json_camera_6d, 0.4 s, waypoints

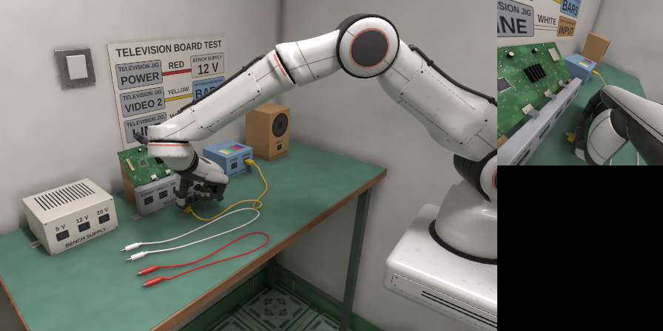R -153 106 967, -21 81 54, 60 -33 73, 0, tips 25 53 152, 26 82 155, 9 61 100, -14 57 90, -30 57 81. Base. Camera 508, 0 -91 -41
{"arm": {"position": [-0.153, 0.106, 0.967], "rotation": [-0.768, -0.482, 0.422, 0.604, -0.326, 0.727], "gripper": 0.000, "thumb": [0.025, 0.053, 0.152], "index": [0.026, 0.082, 0.155], "middle": [0.009, 0.061, 0.100], "ring": [-0.014, 0.057, 0.090], "little": [-0.030, 0.057, 0.081]}, "base": [0.000, 0.000, 0.000]}

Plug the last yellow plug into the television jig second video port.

{"arm": {"position": [-0.163, 0.115, 0.955], "rotation": [-0.754, -0.486, 0.441, 0.603, -0.247, 0.758], "gripper": 0.005, "thumb": [0.024, 0.046, 0.156], "index": [0.025, 0.084, 0.157], "middle": [0.009, 0.061, 0.104], "ring": [-0.014, 0.057, 0.093], "little": [-0.030, 0.056, 0.084]}, "base": [0.000, 0.000, 0.000]}
